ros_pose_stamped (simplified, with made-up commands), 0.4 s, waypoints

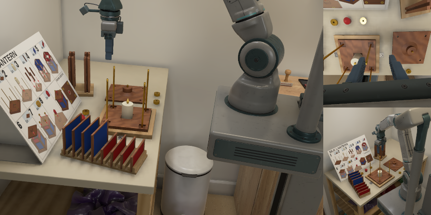R 560 -106 220, 0 0 -100, 23 -97 0, 48. Base. Camera 171 1045 619, 14 -89 -44, -98 -20 8
pose: {position: {x: 0.5601, y: -0.1059, z: 0.2204}, orientation: {x: -0.993, y: -0.116, z: 0.000, w: 0.001}}
gripper: {position: 0.0480}
base: {forward: 0.0000, left: 0.0000, turn_left: 0.000}

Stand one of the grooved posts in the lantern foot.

pose: {position: {x: 0.6779, y: -0.2014, z: 0.1994}, orientation: {x: -0.985, y: -0.173, z: -0.001, w: -0.002}}
gripper: {position: 0.0440}
